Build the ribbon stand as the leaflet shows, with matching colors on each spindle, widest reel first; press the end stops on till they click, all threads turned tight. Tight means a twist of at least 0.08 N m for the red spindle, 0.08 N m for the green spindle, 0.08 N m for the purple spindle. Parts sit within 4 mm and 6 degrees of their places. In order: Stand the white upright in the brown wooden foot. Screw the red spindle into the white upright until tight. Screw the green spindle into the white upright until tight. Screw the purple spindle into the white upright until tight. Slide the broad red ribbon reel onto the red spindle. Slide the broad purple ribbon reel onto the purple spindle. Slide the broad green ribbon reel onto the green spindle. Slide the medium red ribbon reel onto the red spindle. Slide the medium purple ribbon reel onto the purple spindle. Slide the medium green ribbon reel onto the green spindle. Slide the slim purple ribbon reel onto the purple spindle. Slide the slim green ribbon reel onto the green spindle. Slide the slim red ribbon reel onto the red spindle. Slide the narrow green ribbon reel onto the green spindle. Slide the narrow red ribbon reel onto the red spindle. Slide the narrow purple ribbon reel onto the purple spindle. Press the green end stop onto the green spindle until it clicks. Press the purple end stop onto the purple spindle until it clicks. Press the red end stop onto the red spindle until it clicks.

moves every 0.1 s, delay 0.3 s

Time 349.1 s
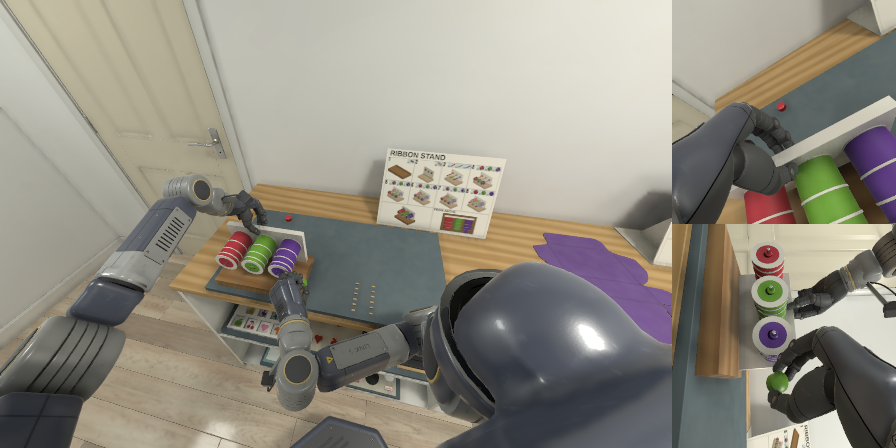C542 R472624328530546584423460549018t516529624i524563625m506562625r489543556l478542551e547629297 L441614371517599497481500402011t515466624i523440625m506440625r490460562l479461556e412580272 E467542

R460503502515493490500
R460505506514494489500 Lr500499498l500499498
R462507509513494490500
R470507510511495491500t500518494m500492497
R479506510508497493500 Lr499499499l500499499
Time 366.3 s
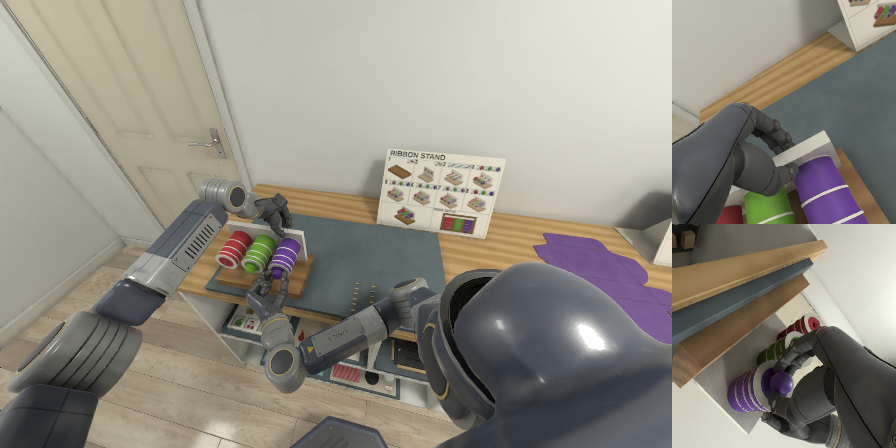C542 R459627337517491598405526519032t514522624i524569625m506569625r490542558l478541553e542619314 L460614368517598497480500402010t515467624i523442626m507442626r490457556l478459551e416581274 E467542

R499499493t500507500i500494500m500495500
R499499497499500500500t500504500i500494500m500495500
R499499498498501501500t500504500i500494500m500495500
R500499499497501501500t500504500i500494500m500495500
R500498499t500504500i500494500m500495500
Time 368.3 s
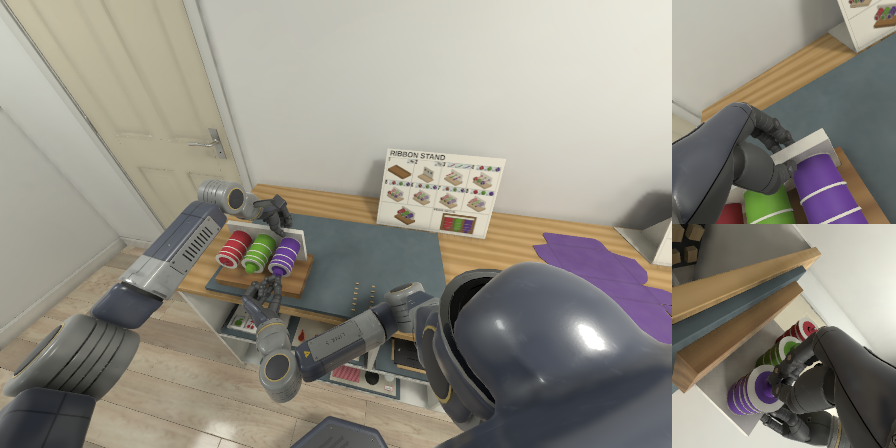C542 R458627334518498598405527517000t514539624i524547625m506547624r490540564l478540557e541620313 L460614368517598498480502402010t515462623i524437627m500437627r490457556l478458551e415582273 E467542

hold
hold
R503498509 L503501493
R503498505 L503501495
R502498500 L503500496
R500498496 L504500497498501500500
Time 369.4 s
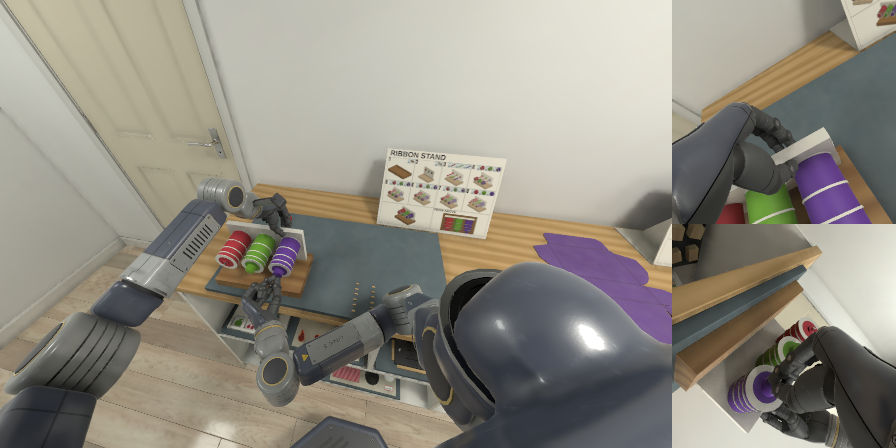C542 R458627331519497598406527519000t515541624i524549625m506549625r490540563l479540557e540621311 L459614368517598497481500402010t517463623i525438627m506438627r490457556l478458551e415581273 E467542

R500499490t500481501i501520500m500519501r500500502l500500502 Lt500502499i500497499m500497499
R511498490498503501500i499512499m499511499l500500501 Lt500504500i500497500m500497500
R523496490496506502500r500500501 L501498498t499513501i500490499m500490498r500502504l501502503
R532494495493508505500 L501490498t499513502i499491499m500491498r500501504l500501503
R536491502490509508500 L500482499t499510501i498496499m500496498r500502507l500501504
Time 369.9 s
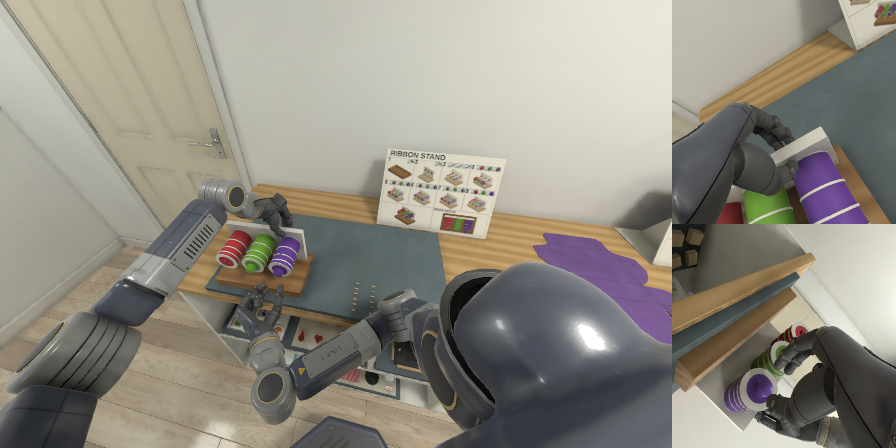C542 R458627326520498598406526519035t515522624i525572626m507573626r490540565l479539559e537623309 L460614368517598496480500402017t517465623i525433627m506433628r490457556l478458551e416581274 E467542

R534490509488509510500 L500480499t499505500l500501502
R528490516487509511500 L498482499i499502500r500500504l501502504
R524490520487508511500 L489485496m500501500r500500502l501501504
R521490522487507511500 L477485492r500500502l501501503
R518490523487507512500 L466485488l500500502
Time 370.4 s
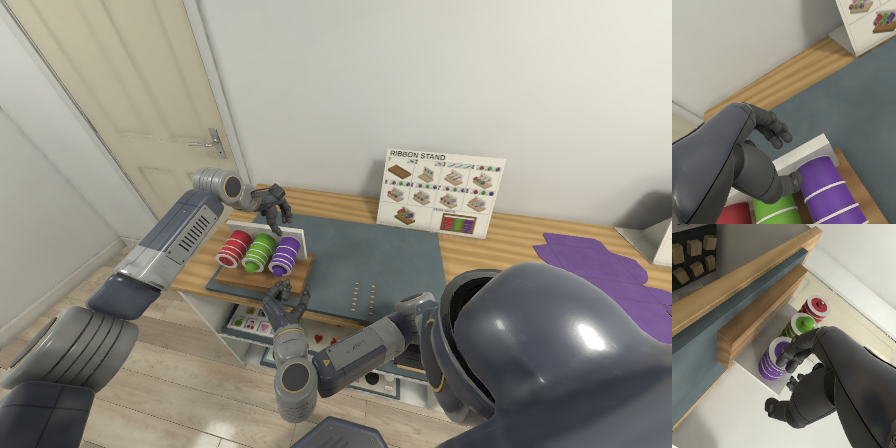C542 R477623329534522591406517531040t515519625i524574625m506575625r490540566l478539559e549622308 L459607368517598496480500402038t515479624i523426626m506426625r490459563l478460556e415578275 E467542

R515491524487507512500 L460485486r500500501
R514491526487506512500 L466488487e481496489
R513491528486506512500 L477491490
R513492529486506511500 L488495494
R512493529487506511500
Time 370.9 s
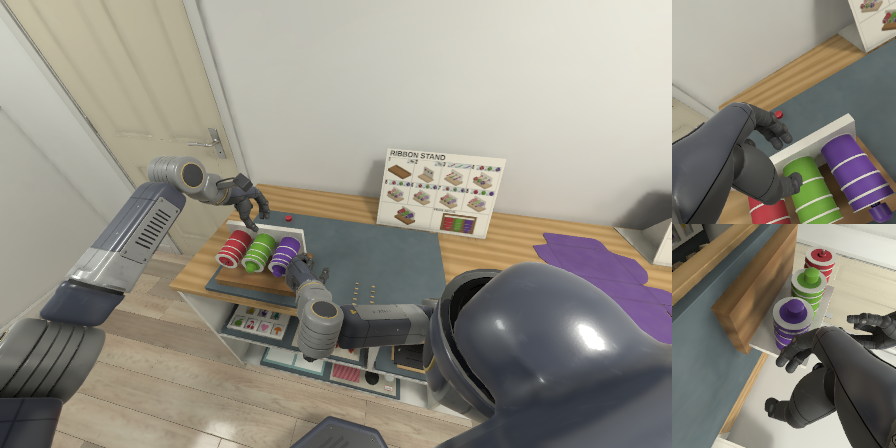C542 R486620341537549579408507539040t515519625i524574625m506575625r490540566l478539559e559621305 L444600363517598497480500402038t515479624i523426626m506426625r490459566l478461560e408577270 E467542

R510493530487506511500 L500500499500499500500
R509493531486506511500
R507493532486506511500
R506494532487507511500
R504494532487507511500e499485519
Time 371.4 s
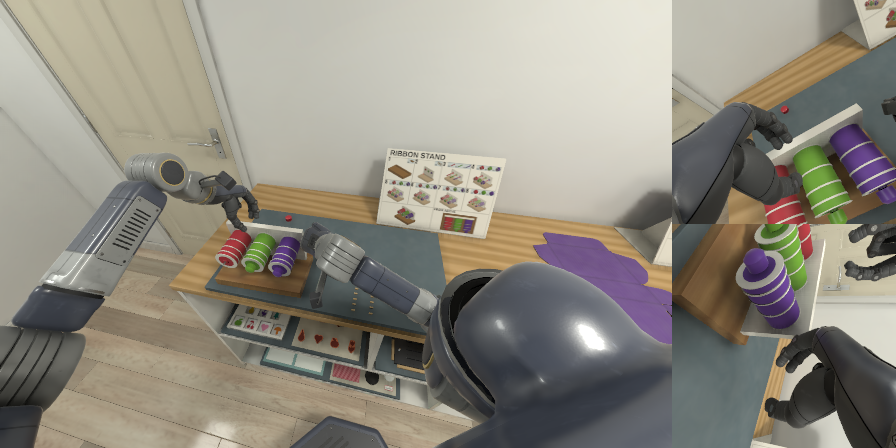C542 R492617357532575557413500549040t515519625i524574625m506575625r490540566l478539559e561621304 L440598361517598497481500402038t515479624i523426626m506426625r490459566l478461560e404576268 E467542

R503495533486507511500e499484520
R502496534486507511500
R501497535487507510500
R498498535487508510500
R495499535487509510500
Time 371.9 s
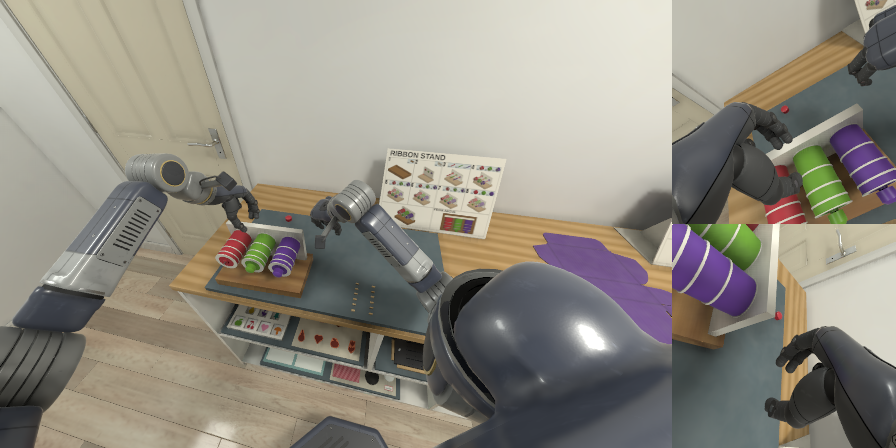C542 R494615377518594527421498562040t515519625i524574625m506575625r490540566l478539559e559613316 L440598361517598497481500402038t515479624i523426626m506426625r490459566l478461560e404576268 E467542

R492501536487510509500
R488504537488510509500
R482507537489512508500
R476511535491514506500e472477519
R467515529495515503500e469480515
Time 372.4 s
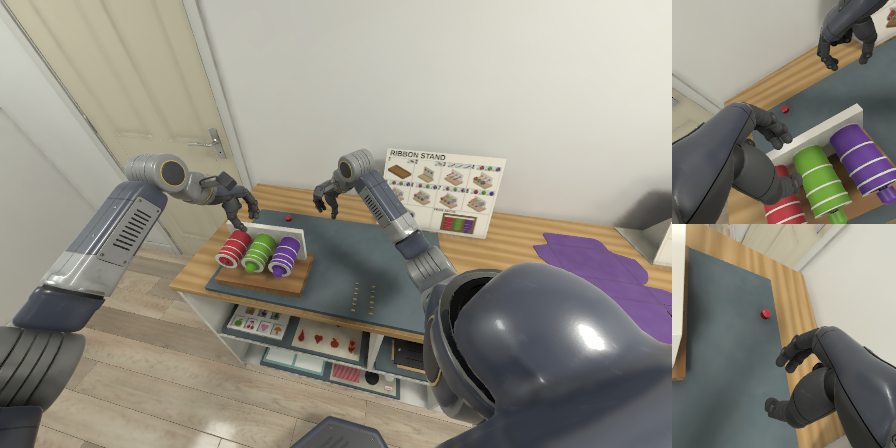C542 R490616396503600499433503574040t515519625i524574625m506575625r490540566l478539559e551602328 L440598361517598497481500402038t515479624i523426626m506426625r490459566l478461560e404576267 E467542

R461519522499516501500
R458522513504516498500
R458522505507515496500
R465518499508512496500
R476512497507508496500
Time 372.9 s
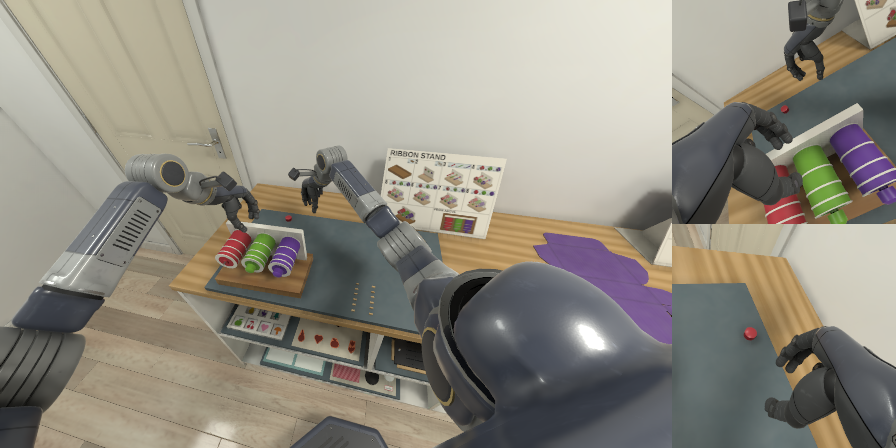C542 R473624410495599489454507589040t515519625i524574625m506575625r490540566l478539559e537594334 L440598361517598496481500402038t515479624i523426626m506426625r490459566l478461560e404576267 E467542

R488506497505504497500
hold
R500500498
hold
hold
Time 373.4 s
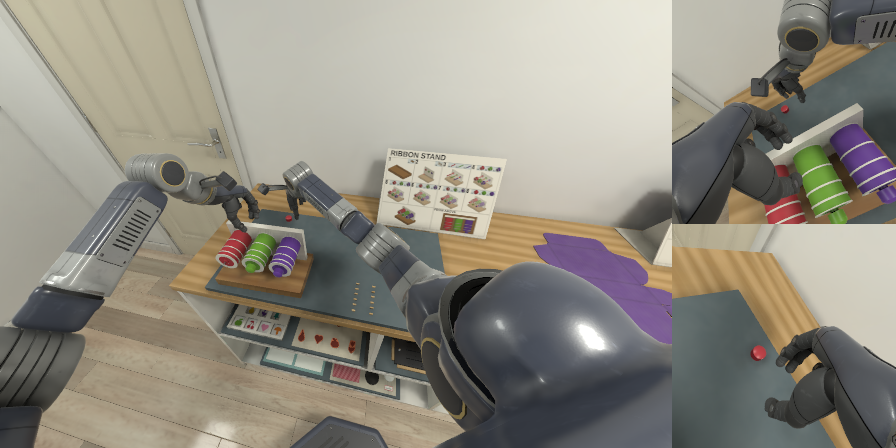C542 R460631411500600500469500595040t515519625i524574625m506575625r490540566l478539559e525594333 L440598361517598497481500402038t515479624i523426626m506426625r490459566l478461560e404576267 E467542

hold
B503500500
B513501500
B525503500
B532504500
B532503500
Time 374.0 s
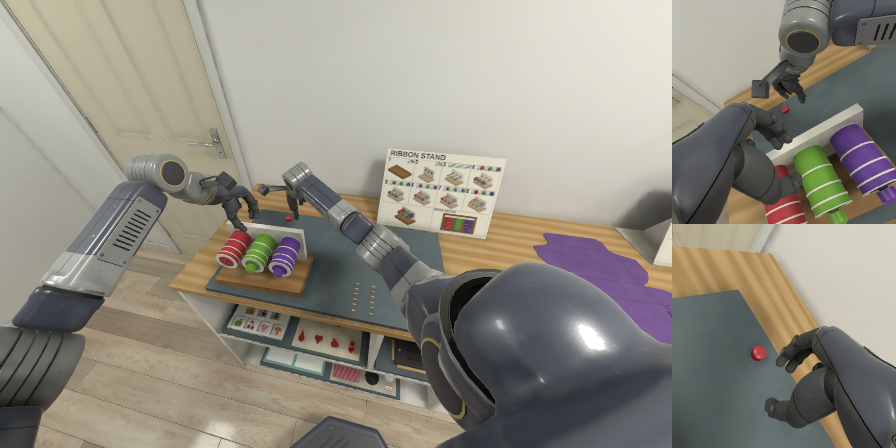C542 R460631411500600500469500595040t515519625i524574625m506575625r490540566l478539559e525594333 L440598361517598497481500402038t515479624i523426626m506426625r490459566l478461560e404576268 E467542

B526502500
B513502499
hold
hold
hold
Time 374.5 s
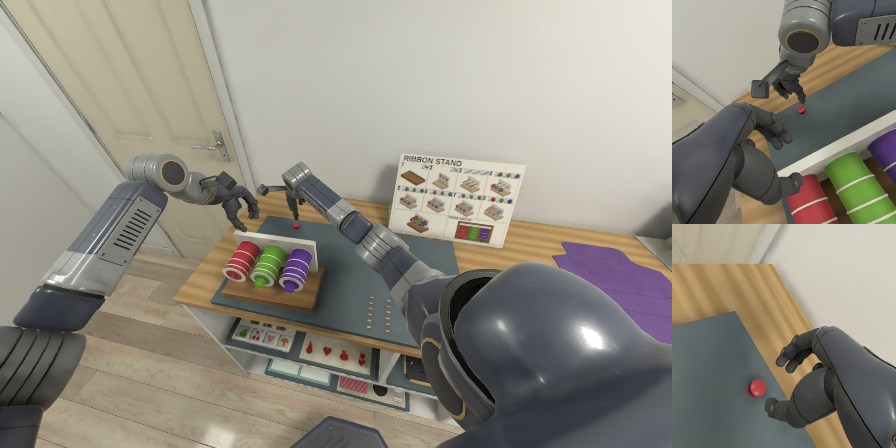C542 R460632410501600499469501595040t515519625i524574625m506575625r490540566l478539559e527594331 L440599360518598496481499402038t515479624i523426626m506426625r490459566l478461560e405576265 E467542

hold
hold
hold
hold
hold
